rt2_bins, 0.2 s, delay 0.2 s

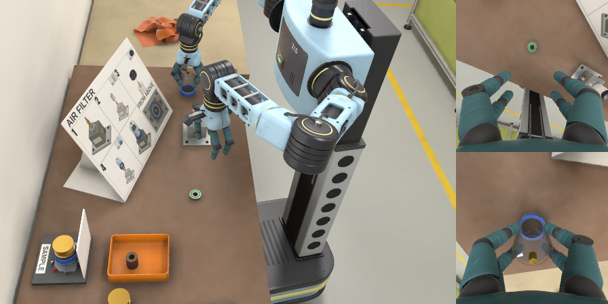R 340 -310 57, 0 0 -100, 93 -38 0, 34, tips 19 -24 130, 19 26 131, -19 24 130, -19 -23 130. L 370 154 205, 0 0 -100, 27 -96 0, 65, tips 19 41 131, 19 -40 131, -19 -40 131, -19 40 131. Base. Camera 629 1024 1109, -23 -66 -72, -96 25 8

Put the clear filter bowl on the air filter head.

0 128 128 167 128 128 128 212 128 130 127 128 125 125 128 125 126 128 131 126 128 128 128 128 128 128 106 128 128 128 128 128 128 128 128 128 128 128 128 128 128 128
